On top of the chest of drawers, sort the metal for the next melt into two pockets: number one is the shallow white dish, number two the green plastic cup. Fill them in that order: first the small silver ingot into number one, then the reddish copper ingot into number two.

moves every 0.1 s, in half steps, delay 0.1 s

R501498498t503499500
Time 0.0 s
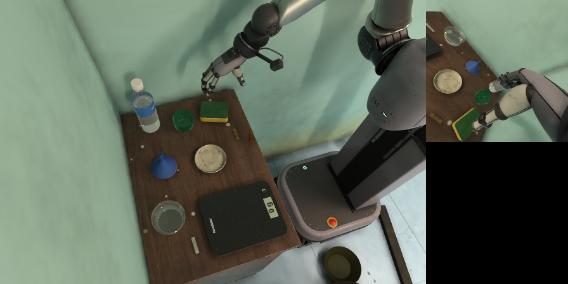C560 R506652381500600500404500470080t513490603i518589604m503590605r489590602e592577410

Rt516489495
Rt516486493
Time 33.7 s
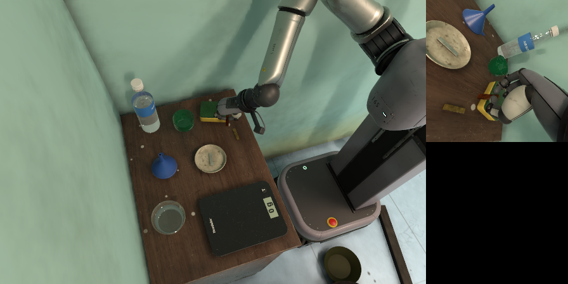C560 R509694385502598521401499514000t514529590i516547592m505537556r492535550e558602424

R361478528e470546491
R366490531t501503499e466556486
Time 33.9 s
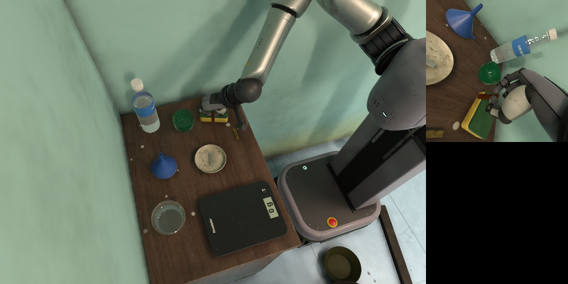C560 R494690387503597522401500516001t514529590i516547592m505537557r492535550e556604424

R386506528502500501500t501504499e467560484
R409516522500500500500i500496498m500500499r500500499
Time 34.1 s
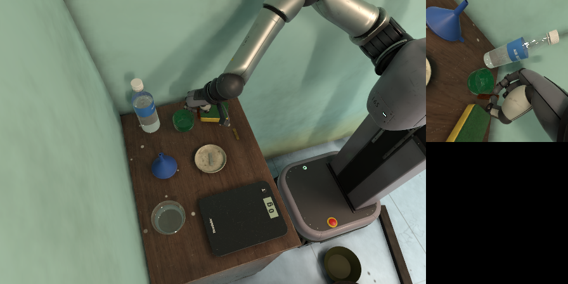C560 R483690390504597522401500517000t515529590i516547592m505537557r492535550e554608423

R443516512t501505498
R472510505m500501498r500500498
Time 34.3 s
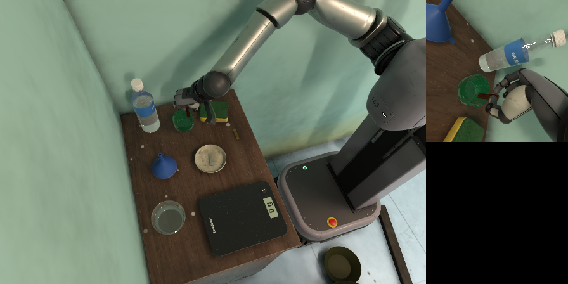C560 R476691392504597522401501517000t515529591i516547592m505537556r492535550e551613422

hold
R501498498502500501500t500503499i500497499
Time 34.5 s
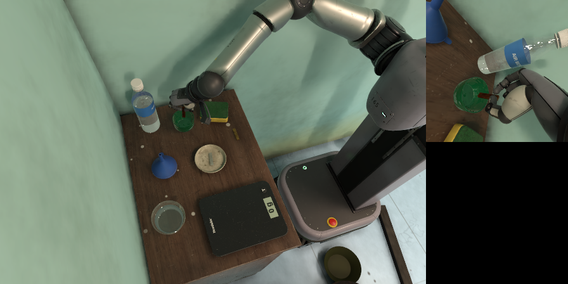C560 R474692392504597522401501517001t515529591i515547592m505537555r492535549e550616421

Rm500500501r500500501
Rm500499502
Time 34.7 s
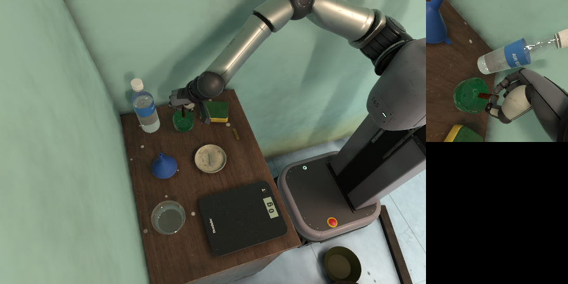C560 R474692392504597523401500517001t515529591i515547592m505538555r492535549e550616421

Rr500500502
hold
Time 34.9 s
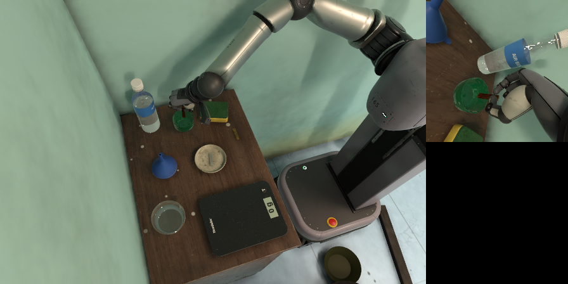C560 R474692392504597523401500517000t515529591i515547592m505537556r492535550e550616420

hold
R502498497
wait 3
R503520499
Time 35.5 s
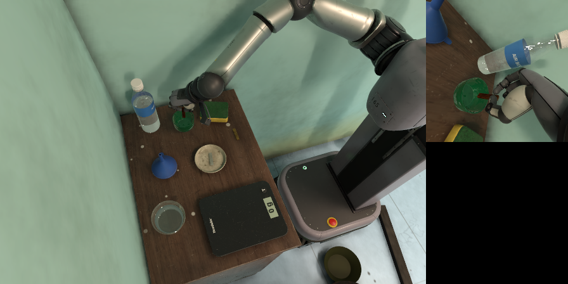C560 R474692392504597523401500517000t515529591i515547592m505537557r492535551e550616420

R503544499
R503560499
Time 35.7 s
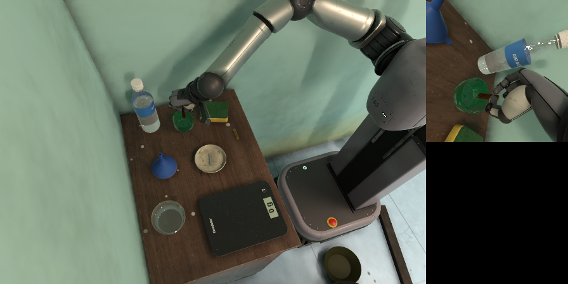C560 R474693392504597523401500517000t515529591i515547592m505537557r492535551e550617420

R501560498
R503542499
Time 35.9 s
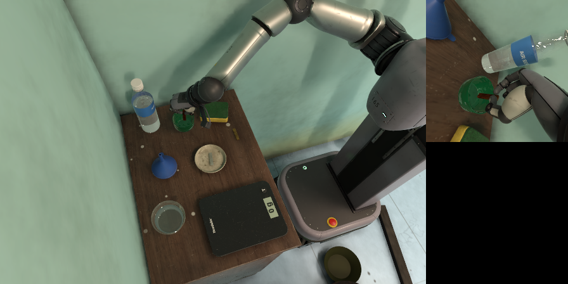C560 R474696392504597523401500517000t515529591i515547592m505537557r492535551e549619419

R503522499
hold
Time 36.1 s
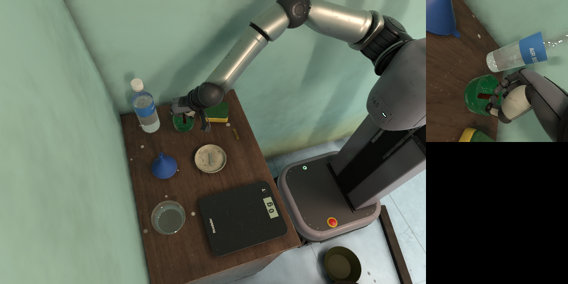C560 R474702392504597523401500517000t515529591i515547592m505537557r492535551e548621418

hold
hold
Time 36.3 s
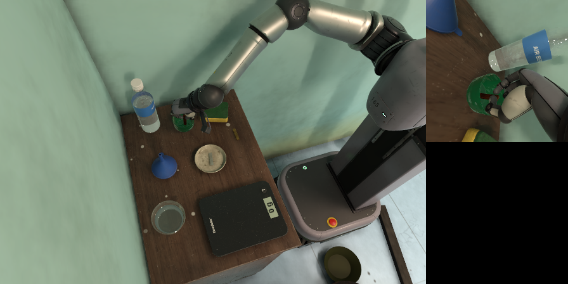C560 R474703392504597523401500517000t515529591i515547592m505537557r492535551e548621418

Rt500502499
R501494498t500501500i500499500
Rt500499500i500501500
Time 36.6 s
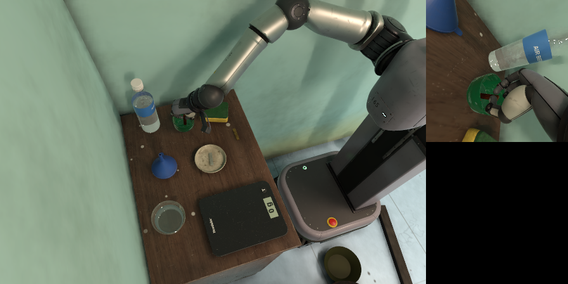C560 R474703392504597523401500517000t515529591i515547592m505537557r492535551e548622418

R501490498t500498500i500502500
R503480499t500496500i500504500
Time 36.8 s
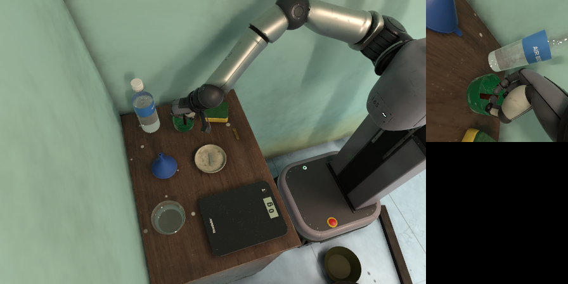C560 R474703392504597523401500517001t515529591i515548592m505537557r492535551e548621418

R506464499t500491500i499511499m500500502r500499502
R510436500500502500500t499487500i498515499m500500504r500499503e512468521
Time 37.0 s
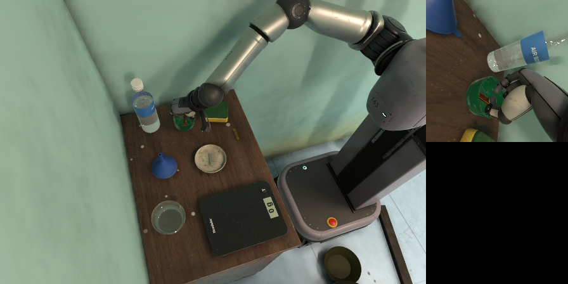C560 R474702392504597523401500517004t515527591i515550592m505537557r492535551e548621418

R516410499500506500500t499490499i498512499m500500504r500499504
R526388498497512501500m500500504
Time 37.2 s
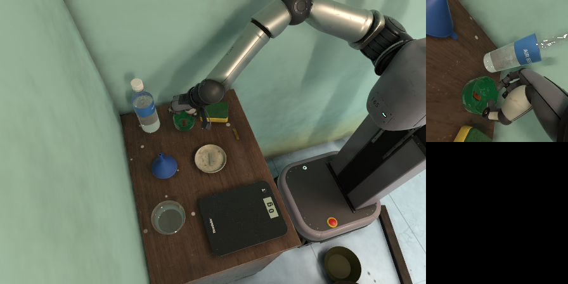C560 R474697392504597523401500517016t514519591i514560592m505536559r492534553e549619419

R537382499496520502500r500500502
R547390499496524502500
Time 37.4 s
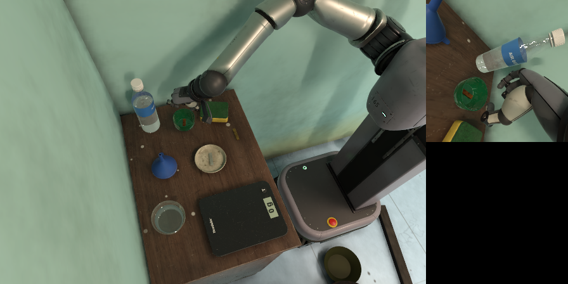C560 R476690392504597522402500519021t514516590i513563591m505536561r492534554e551614421

R553408500497524501500e533444518
R542438500497518501500
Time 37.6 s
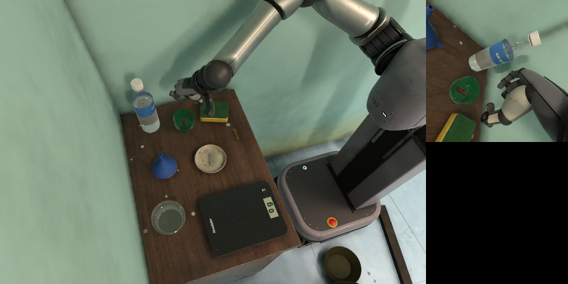C560 R480679392505598520404499527022t514515590i513564591m505536562r492534555e554608422

R524466500498510499500
hold
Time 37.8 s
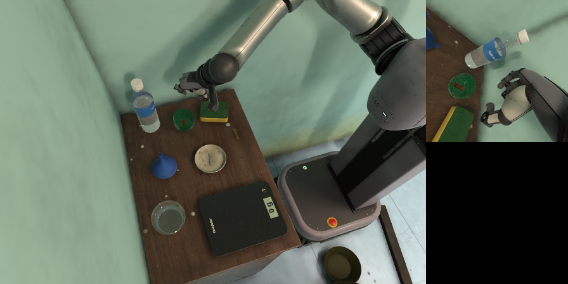C560 R483675392506598519405500531022t514515590i513564591m505536562r492534555e556605424

hold
hold
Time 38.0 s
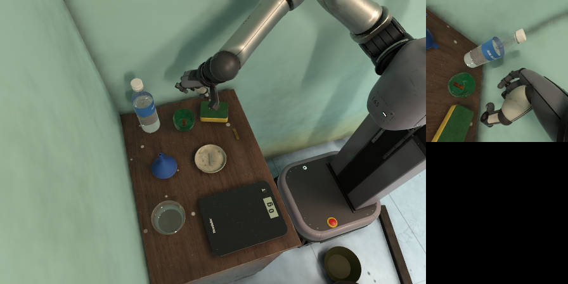C560 R484673392507598519406500533022t514515590i513564591m505536562r492534555e557604424

hold
hold
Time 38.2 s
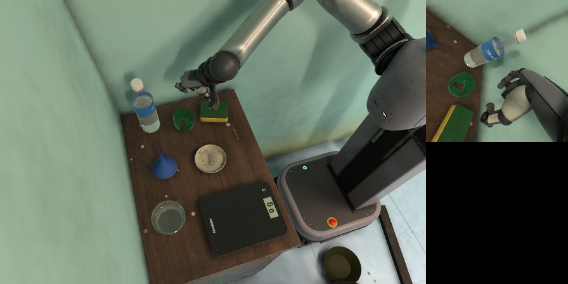C560 R484673392507598519406500533022t514515590i513564591m505536562r492534555e557604424

hold
hold
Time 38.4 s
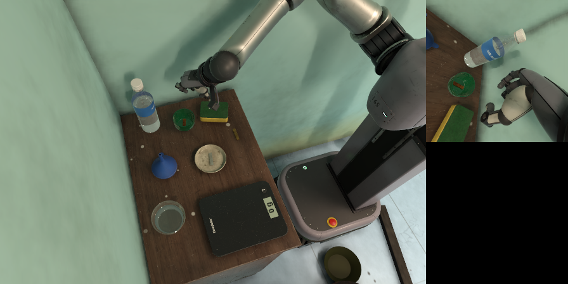C560 R484673392507598519406500533022t514515590i513564591m505536562r492534555e557604424

hold
hold
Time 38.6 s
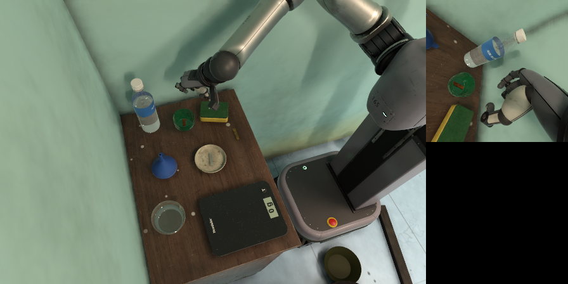C560 R484673392507598519406500533022t514515590i513564591m505536562r492534555e557604424

hold
hold
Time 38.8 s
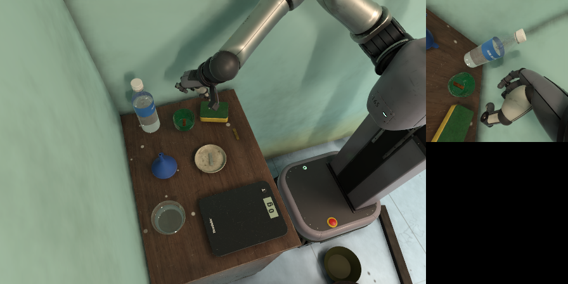C560 R484673392507598519406500533022t514515590i513564591m505536562r492534555e557604424

done
